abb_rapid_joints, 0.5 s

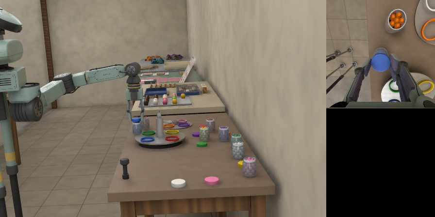R joints -71 99 81 91 -99 -98 78, 717 229 87, 0 0 -100, 99 -17 0, 47. Torso joints 617. Base. Camera 533 -1812 539, 15 97 -20, 98 -17 -5
MoveAbsJ [-71.2,98.7,81.4,91.1,-98.9,-98.5,78.3], vmax, fine, tool0;
g_MoveTo 47.3;
Set_torso [616.9];
Set_base [0.0,0.0,0.0];

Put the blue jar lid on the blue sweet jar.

MoveAbsJ [-71.4,97.3,82.2,91.8,-97.6,-97.6,78.1], vmax, fine, tool0;
g_MoveTo 38.0;
